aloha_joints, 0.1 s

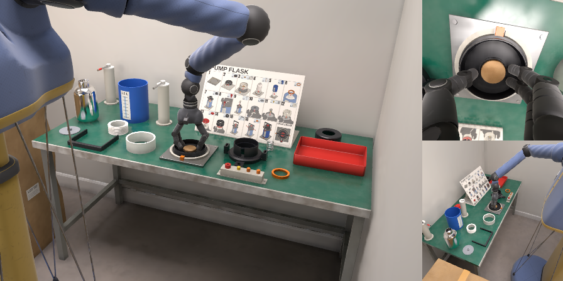R joints 71 49 -107 96 -60 -16 40, 674 -342 46, 0 0 -100, -9 100 0, 61, tips 0 -42 177, 15 41 178, -15 41 178. Torso joints 873. Base. Camera -838 -968 846, 85 30 -43, 34 -94 2
[1.246, 0.847, -1.874, 1.679, -1.043, -0.274, 0.705, 0.40, 0.000, -0.042, 0.177, 0.015, 0.041, 0.178, -0.015, 0.041, 0.178, 0.873, 0.000, 0.000, 0.000]

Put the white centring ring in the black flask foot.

[1.267, 0.855, -1.863, 1.711, -1.075, -0.271, 0.722, 0.53, 0.000, -0.055, 0.177, 0.015, 0.053, 0.178, -0.015, 0.053, 0.178, 0.873, 0.000, 0.000, 0.000]
